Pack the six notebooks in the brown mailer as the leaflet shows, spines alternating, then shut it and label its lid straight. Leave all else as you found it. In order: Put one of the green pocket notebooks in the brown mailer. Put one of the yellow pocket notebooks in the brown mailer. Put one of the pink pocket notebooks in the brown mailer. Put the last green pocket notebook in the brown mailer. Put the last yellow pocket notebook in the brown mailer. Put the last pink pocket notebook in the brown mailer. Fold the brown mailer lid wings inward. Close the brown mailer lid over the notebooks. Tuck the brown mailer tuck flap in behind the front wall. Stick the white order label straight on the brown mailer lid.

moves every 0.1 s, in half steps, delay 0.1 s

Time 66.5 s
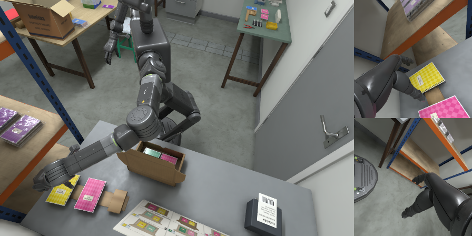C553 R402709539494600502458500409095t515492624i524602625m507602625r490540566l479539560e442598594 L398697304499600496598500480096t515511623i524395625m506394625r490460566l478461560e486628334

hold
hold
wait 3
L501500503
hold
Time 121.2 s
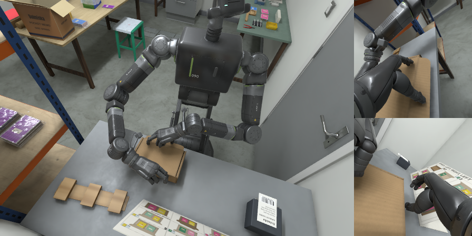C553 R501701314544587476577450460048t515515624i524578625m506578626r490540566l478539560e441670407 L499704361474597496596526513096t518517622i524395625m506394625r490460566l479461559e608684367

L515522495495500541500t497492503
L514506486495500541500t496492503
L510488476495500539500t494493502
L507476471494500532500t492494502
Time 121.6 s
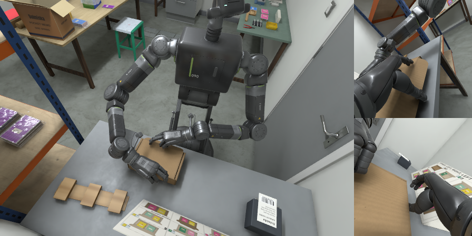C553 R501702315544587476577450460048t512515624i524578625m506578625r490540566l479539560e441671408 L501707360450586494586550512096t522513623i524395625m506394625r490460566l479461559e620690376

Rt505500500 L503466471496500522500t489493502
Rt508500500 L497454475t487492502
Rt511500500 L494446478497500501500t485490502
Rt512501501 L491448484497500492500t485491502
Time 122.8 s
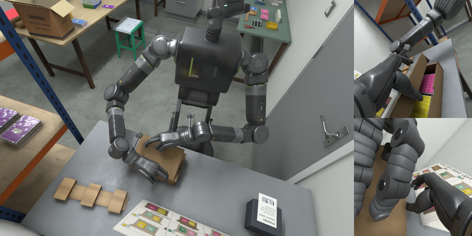C553 R501702315544587476577450460049t517515625i524578625m506578625r490540566l479539560e441671408 L497694349452588494587548513096t511509623i524395625m506394625r490460566l479461559e616682366

Lt499499500
Lt499500500
Rt503502500 Lt499500500
Lt499500500
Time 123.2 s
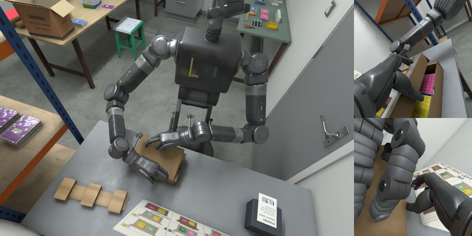C553 R501702315544587476577450460048t517515625i524578625m506578625r490540566l479539560e441671408 L497694349452588493587548513096t513511623i524395625m506394625r490460566l479461559e616682366

Lt499499500
Rt503502500 Lt499499500
hold
Rt502502499
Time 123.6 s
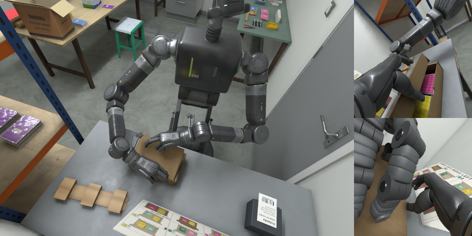C553 R501702315544587476577450460048t516515625i524578625m506578625r490540566l479539560e441671408 L497694349452588493587548513096t515512623i524395625m506394625r490460566l479461559e616682366

hold
Lt497499500
Rt502501500
hold
L499502497499504491500
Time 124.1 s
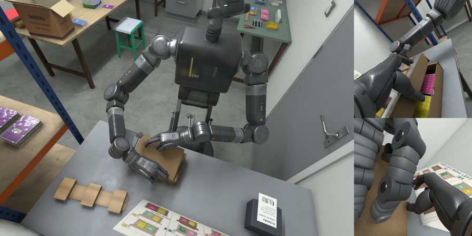C553 R501702315544587476577450460048t516516624i524578625m506578625r490540566l479539560e441671408 L497694349452588493587548513096t516512623i524395625m506394625r490460566l479461559e616682366

L494510498501508475500
L493516502504510463500t496499499e458454455
Rt502501501 L493520506503506460500t496498499e451458461
L496522511502502458500t495497500
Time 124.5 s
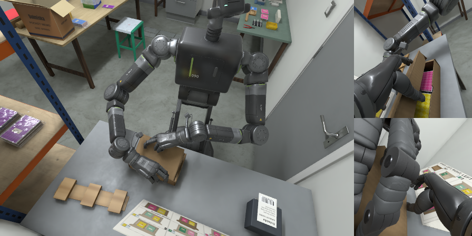C553 R501702315544587476577450460048t515515624i524578625m506578625r490540566l479539560e441671408 L496696350465594497593535510096t516513623i523393624m506394625r490460566l479461559e611677360

L497522514502500456500t496495501i501503501
L496520511503502454500t494494501i502503501
L495522507503502454500t494494501
R499498497501502498500t505503500 L497514503502502462500i502501500
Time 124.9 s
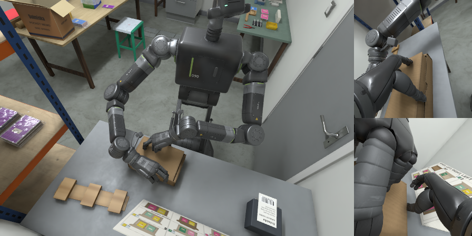C553 R501702315543587476577450460049t513514625i524578625m506578625r490540566l479539560e441671408 L496700352492600500599508510096t520513622i522395624m505393625r490460566l479461559e600670356

R492494488501506498500 Li502499500
R489480485500508500500 L503492503t498502501i500496499
R494456489499506502500t500500499 L505478504t499503500
R498440493t498499499e481470493 L504456501t500503500
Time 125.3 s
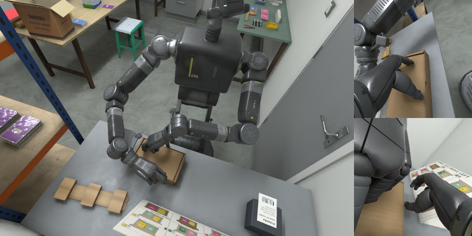C553 R499701313544586475575450457047t518517625i524578625m506578625r490540566l479539560e441671407 L496702352507600501599493510096t513508623i525397625m506393625r490460566l479461559e593666354

R500432496e482466491 L502438501t502502500
R499436497t498499500e486472492 L502436501
R501444498e490478492 L501446503t502501500
R501462498e493486495 L504466501
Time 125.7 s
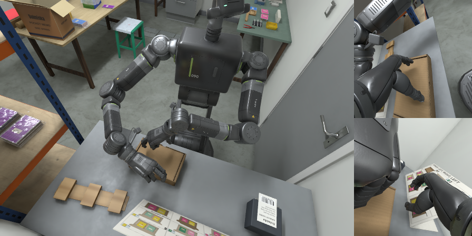C553 R498688312543587474575450457047t516516624i524578625m506578625r490540566l479539560e437665406 L496691353508600501599492509096t514512623i524394624m506394625r490460566l479461559e592661351

R502480501 L504482501
hold
hold
hold
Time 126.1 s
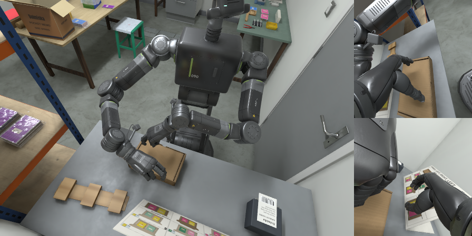C553 R498683311543587474575450456048t515516624i524579625m506578625r490540566l479539560e436663405 L496687353508600501599492509096t515512623i524394624m506394625r490460566l479461559e591659350

hold
hold
R506496502
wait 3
B496499495
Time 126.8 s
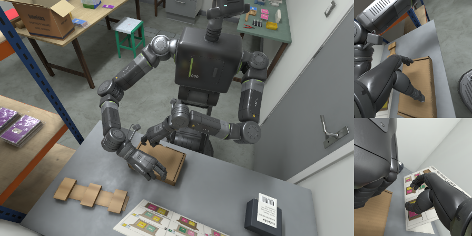C553 R499683312543587474575450456048t515516624i524579625m506578625r490540566l479539560e436663405 L496687353508600501599492509096t515512623i524394624m506394625r490460566l479461559e591659350

B487495481
B475491463
B466489452
B467490454
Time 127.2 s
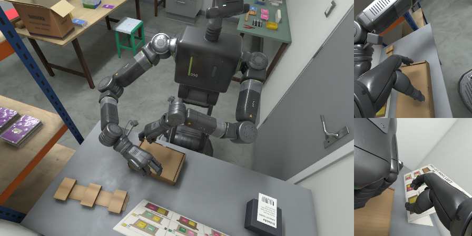C553 R491684319541587473573451452048t515516624i524579625m506578625r490540566l479539560e434663417 L491687360508600501600492504096t515512623i524394624m506394625r490460566l479461559e585659354

B475492466
B489496485
hold
hold
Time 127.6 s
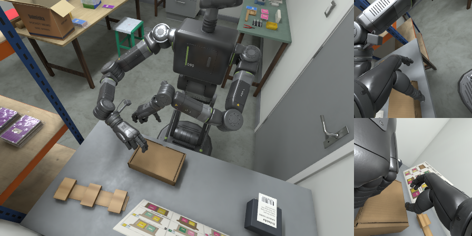C553 R478682341538586467567450446048t515516624i524579625m506578625r490540566l479539560e431663441 L482686382509600498599491494096t515512623i524394624m506394625r490460566l479461559e575659362

hold
hold
hold
hold
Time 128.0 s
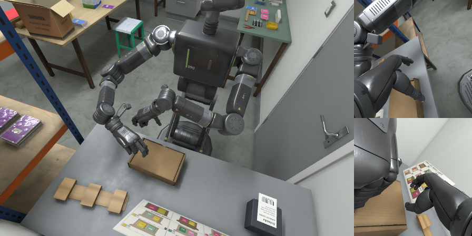C553 R478683337538587468567450445048t515516624i524579625m506578625r490540566l479539560e431663439 L482687378508600500599492494096t515512623i524394624m506394625r490460566l479461559e576659362

hold
hold
hold
hold
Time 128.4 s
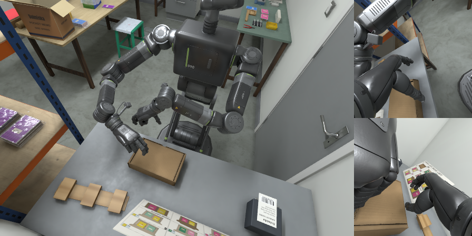C553 R478683338538587468567450445048t515516624i524579625m506578625r490540566l479539560e431663440 L482687379508600500599492494096t515512623i524394624m506394625r490460566l479461559e576659362

R499498504502500505500t500502500i500499500m500499500 L522498494t500498501i500503501m500501500
R492502503506500511500t500508500i499496500m500497500r500500498l500500498 L544498481499498502500t500492502i500507502m500504500r500500499l500500499
R487506501510500517500t500503500i500496500m500496500r500500499l500500499 L573498462500492506500t500496501i500506501m500505500r500500501l500500501
R482508502513502520500t500509499i500495500m500496500r500500499l500500499 L595498451500486511500t500495501i500505500m500507500l500500501
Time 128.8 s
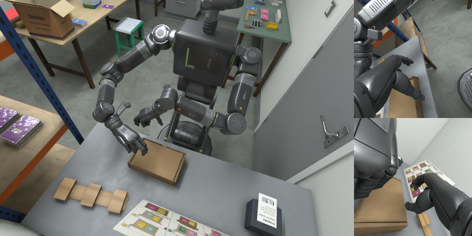C553 R477684338535589470569454444045t515518624i524577625m506577625r490540566l479539560e431661439 L486687377508600499600492495096t515510624i524397625m506395625r490460566l479461559e580660361

R480510503515502523500t499500500i500499500m500499500r500500501l500500501 L610500445500480515500t500495500i500503499r500500501l500500501
R479510505516500524500t500503500i500496500m500496500 L615500444501472520500t500493500i500506500m500507500
R477512504518500524500i500496500m500496500 L617500443499464525500t500489500i500505500m500510500
R478510502516502524500m500496500 L620500442495460528500t500489500i500507500m500512500
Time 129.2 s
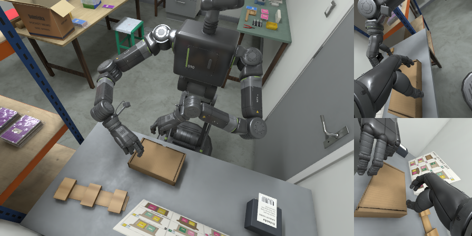C553 R472687339520596479575471440036t515522624i524573625m506574625r490540566l479539559e430656436 L507687366497600500600503509084t515502625i524404625m506402625r490460567l478461560e607664360

R480510503516502524500t500506499r500500499l500500499 L622500443492456531500t500489500i500511500m500512500
R480510503515500523500t500501500r500501500l501500500 L619502444489452532500t500494500i500505500m500503500r500500499l501500499
R482508502512500520500t500504500i500497500m500498500r500500499 L619502444486450531500t501483499i499510500m500508499r500500497l501500497
R486506503509500514500t501510498i499494499m500494499r500500497l500501498 L619502444482450529500t500499500i500503500m500504500r500500499l501500500
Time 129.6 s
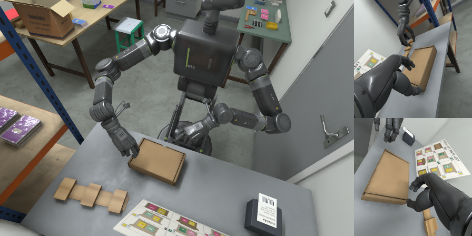C553 R466689339504600491577491437028t515526624i524570625m506570625r490540566l479539559e430652432 L532687353476597490588526539060t515490625i524415625m506415625r490460566l479461560e641667373

Rt500498500i500500501m500500501r500500501l500500501 L616502445480452529500t500496500i500508500m500509500r500500501
Ri500502501m500502501r500500501l500500501 L614504446479454526500t499498500i500510500m500511501l500500501e590468594
L612504445479458522500t500493500i500512500m500510500e571468586
Ri500501500m500501500 L609504447480462518500t500497500i500505500m500505500e552478581
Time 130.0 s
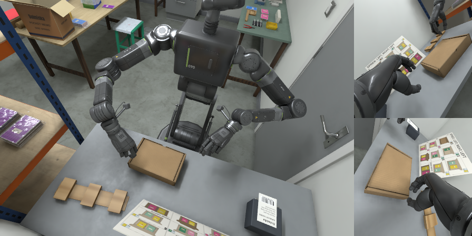C553 R464691340497600495578499437026t515527623i523568626m506568625r490540566l479539559e430650430 L556687341464587466563549560045t515484625i524423626m506424625r490460566l479461560e664662394

Rt500499501 L608504444481464516500t500496500i500504500m500502500e537496581
L612504441480464513500t500498500i500501500m500501500e522516586
L617506439481468510500t500492498i500505499m500505499r500500498l500500499e509530585
L617506439484472507500t500498500i500501500m500501500r500499500l500500501
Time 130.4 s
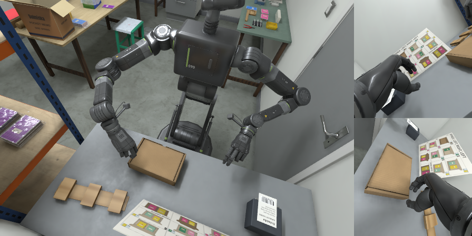C553 R464690340497600495578499437030t515524624i523569626m506569625r490540566l479539560e430650430 L579687329465576445540565565033t515478625i523430626m506430626r490460566l479461559e673659411

L617504439489478506500t500499500l500500501
L614502440490482504500r500500501l500500501
L609502442492486503500
L601502445495490502500
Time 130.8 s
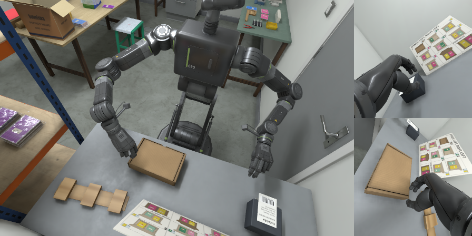C553 R465690340497600495578499437030t515524625i523569626m506569625r490540566l479539560e430650430 L604688316471569434527572564030t515476624i523431625m506431625r490459566l479461560e672665424

L582500457
L555498470497496501500
L527498485
hold
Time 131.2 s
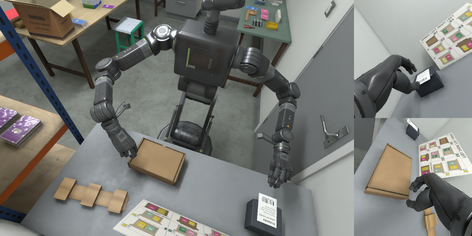C553 R465690340497600495578499437030t515524625i523569626m506569625r490540566l479539560e430650430 L621688307473567431523574563030t515476624i523431625m506431625r490460566l478461560e672666426

hold
hold
hold
hold
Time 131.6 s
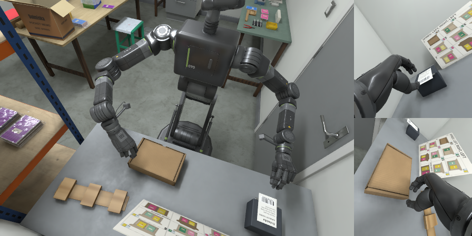C553 R465690340497600495578499437030t515524625i523569626m506569625r490540566l479539560e430650430 L623688306474567430523575563030t515476624i523431625m506431625r490460566l478461560e672667426

R497500501 L496498500
R496500500 L495496502
hold
L497498501
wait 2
